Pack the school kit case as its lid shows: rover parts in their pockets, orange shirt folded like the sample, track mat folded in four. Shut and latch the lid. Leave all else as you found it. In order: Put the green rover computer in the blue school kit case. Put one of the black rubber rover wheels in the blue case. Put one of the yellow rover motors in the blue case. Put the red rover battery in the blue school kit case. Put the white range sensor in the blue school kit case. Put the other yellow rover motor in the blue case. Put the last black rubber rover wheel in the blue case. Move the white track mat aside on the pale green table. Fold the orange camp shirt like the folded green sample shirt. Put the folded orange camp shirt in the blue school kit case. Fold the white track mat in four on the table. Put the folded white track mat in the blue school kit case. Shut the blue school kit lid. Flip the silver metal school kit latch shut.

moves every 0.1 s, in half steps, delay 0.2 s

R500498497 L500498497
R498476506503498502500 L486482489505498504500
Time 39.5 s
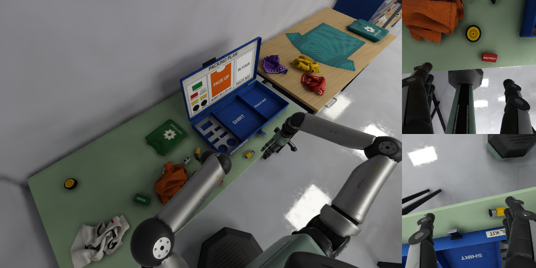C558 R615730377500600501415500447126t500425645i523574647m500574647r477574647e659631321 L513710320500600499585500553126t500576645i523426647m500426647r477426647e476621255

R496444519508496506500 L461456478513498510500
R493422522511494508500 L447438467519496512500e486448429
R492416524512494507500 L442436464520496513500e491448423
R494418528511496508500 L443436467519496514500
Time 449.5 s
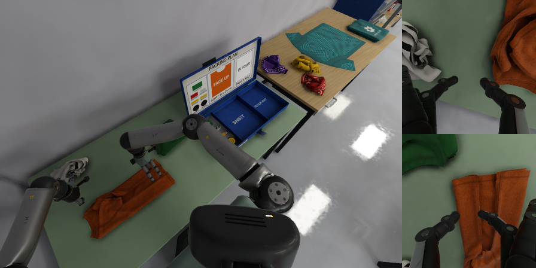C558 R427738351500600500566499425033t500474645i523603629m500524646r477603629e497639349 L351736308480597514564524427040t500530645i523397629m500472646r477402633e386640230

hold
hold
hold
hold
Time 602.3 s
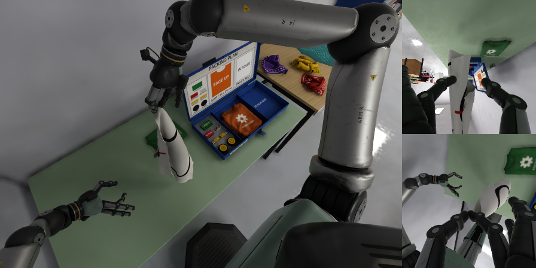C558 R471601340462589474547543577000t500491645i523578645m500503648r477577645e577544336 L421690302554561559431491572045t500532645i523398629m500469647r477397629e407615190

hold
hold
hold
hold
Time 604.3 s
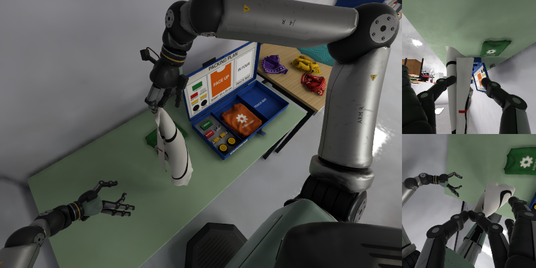C558 R471601340462589474547543577000t500491645i523578645m500503648r477577645e577544336 L421690302554561559431491572045t500532645i523398629m500469647r477397629e407615190

hold
hold
hold
hold
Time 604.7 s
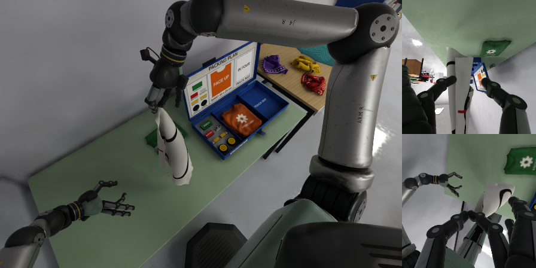C558 R471601340462589474547543577000t500491645i523578645m500503648r477577645e577544336 L421690302554561559431491572045t500532645i523398629m500469647r477397629e407615190

hold
hold
hold
hold
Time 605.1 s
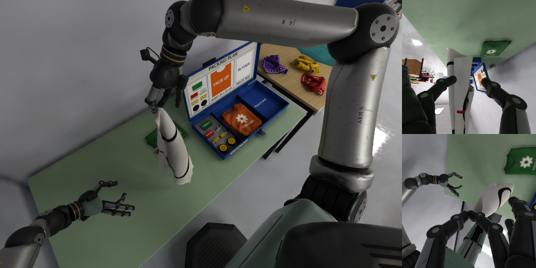C558 R471601340462589474547543577000t500491645i523578645m500503648r477577645e577544336 L421690302554561559431491572045t500532645i523398629m500469647r477397629e407615190

hold
hold
hold
hold
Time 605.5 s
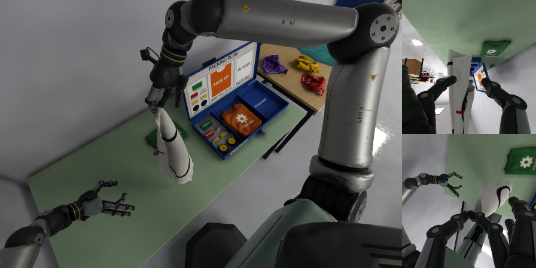C558 R471601340462589474547543577000t500491645i523578645m500503648r477577645e577544336 L421690302554561559431491572045t500532645i523398629m500469647r477397629e407615190

hold
hold
hold
hold
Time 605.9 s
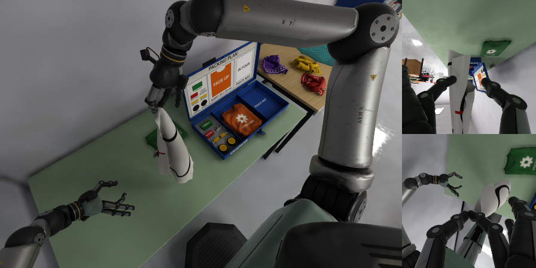C558 R471601340462589474547543577000t500491645i523578645m500503648r477577645e577544336 L421690302554561559431491572045t500532645i523398629m500469647r477397629e407615190

hold
hold
hold
hold
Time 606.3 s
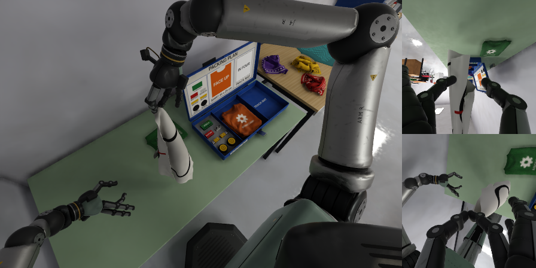C558 R471601340462589474547543577000t500491645i523578645m500503648r477577645e577544336 L421690302554561559431491572045t500532645i523398629m500469647r477397629e407615190

hold
hold
hold
hold
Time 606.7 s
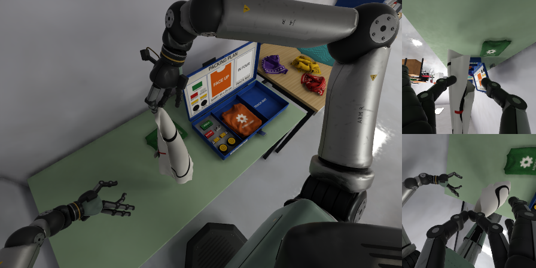C558 R471601340462589474547543577000t500491645i523578645m500503648r477577645e577544336 L421690302554561559431491572045t500532645i523398629m500469647r477397629e407615190

hold
hold
hold
hold
